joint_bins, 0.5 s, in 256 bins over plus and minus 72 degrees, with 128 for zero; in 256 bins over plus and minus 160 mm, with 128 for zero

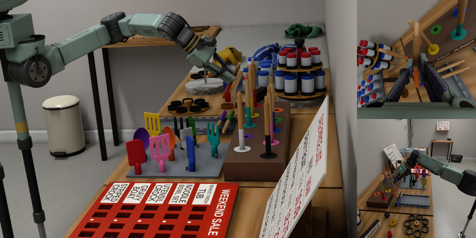R joints -49 103 83 103 117 72 -20, 890 -13 179, 71 7 -70, -43 -75 -51, 13. Torso joints 596. Base. Camera 948 -1878 655, -12 94 -31, 99 10 -8

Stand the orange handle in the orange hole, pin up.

127 104 120 124 165 104 85 0 128 128 128 128
